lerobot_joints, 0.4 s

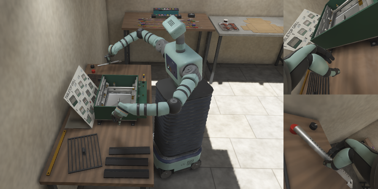R joints 45 91 -55 93 82 -91 134, 455 -590 92, 0 0 -100, 14 -99 0, 13, tips 13 28 104, 18 53 105, 3 53 105. L joints 71 61 -58 70 134 -76 -34, 597 258 132, 0 0 -100, -34 94 0, 27, tips 13 -19 105, 18 -59 106, 4 -59 105. Torso joints 222. Base. Camera 825 1362 1176, -27 -76 -59, -94 33 1
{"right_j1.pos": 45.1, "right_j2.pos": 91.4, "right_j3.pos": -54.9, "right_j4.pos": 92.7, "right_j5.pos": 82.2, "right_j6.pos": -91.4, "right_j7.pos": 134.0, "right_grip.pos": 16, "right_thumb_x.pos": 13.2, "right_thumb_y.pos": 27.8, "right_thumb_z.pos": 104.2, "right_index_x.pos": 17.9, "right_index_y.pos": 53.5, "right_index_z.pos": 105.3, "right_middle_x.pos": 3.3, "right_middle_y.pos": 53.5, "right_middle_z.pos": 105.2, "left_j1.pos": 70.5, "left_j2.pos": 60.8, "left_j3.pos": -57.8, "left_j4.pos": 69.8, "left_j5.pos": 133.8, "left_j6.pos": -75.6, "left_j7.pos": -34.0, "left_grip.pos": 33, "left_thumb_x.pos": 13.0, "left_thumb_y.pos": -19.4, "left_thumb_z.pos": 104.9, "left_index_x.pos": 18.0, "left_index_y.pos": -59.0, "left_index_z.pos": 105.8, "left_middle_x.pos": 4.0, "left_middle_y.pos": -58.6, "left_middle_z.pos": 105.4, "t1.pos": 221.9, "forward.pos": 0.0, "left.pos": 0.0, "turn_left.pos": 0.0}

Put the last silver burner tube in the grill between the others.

{"right_j1.pos": 46.2, "right_j2.pos": 97.7, "right_j3.pos": -50.8, "right_j4.pos": 111.2, "right_j5.pos": 80.2, "right_j6.pos": -86.6, "right_j7.pos": 121.5, "right_grip.pos": 1, "right_thumb_x.pos": 13.7, "right_thumb_y.pos": 41.0, "right_thumb_z.pos": 100.1, "right_index_x.pos": 17.4, "right_index_y.pos": 46.1, "right_index_z.pos": 103.3, "right_middle_x.pos": 3.5, "right_middle_y.pos": 48.5, "right_middle_z.pos": 103.3, "left_j1.pos": 70.5, "left_j2.pos": 60.8, "left_j3.pos": -57.8, "left_j4.pos": 69.9, "left_j5.pos": 133.7, "left_j6.pos": -75.6, "left_j7.pos": -33.9, "left_grip.pos": 33, "left_thumb_x.pos": 13.0, "left_thumb_y.pos": -19.5, "left_thumb_z.pos": 104.9, "left_index_x.pos": 18.0, "left_index_y.pos": -59.1, "left_index_z.pos": 105.8, "left_middle_x.pos": 4.0, "left_middle_y.pos": -58.6, "left_middle_z.pos": 105.4, "t1.pos": 221.9, "forward.pos": 0.0, "left.pos": 0.0, "turn_left.pos": 0.0}
